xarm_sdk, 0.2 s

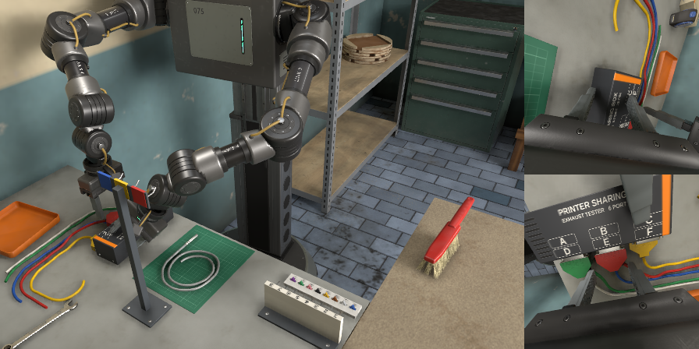R 578 -104 76, 0 0 -100, 100 -7 0, 57. L 640 -6 53, 22 -62 -76, -6 -78 62, 57. Base. Camera 1272 729 839, -74 -39 -56, -45 89 -2
right.set_servo_cartesian([578.2, -104.2, 75.6, -179.7, 0.2, 86.1])
right.set_gripper_position(437)
left.set_servo_cartesian([639.6, -5.8, 53.3, 140.4, -11.7, 5.4])
left.set_gripper_position(439)
base.move(0.0, 0.0, 0.0)

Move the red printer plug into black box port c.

right.set_servo_cartesian([582.2, -104.3, 71.5, -179.9, 0.1, 86.0])
left.set_servo_cartesian([639.7, -5.9, 39.2, 141.2, -11.8, 5.4])
left.set_gripper_position(343)
base.move(0.1, 0.0, 0.0)
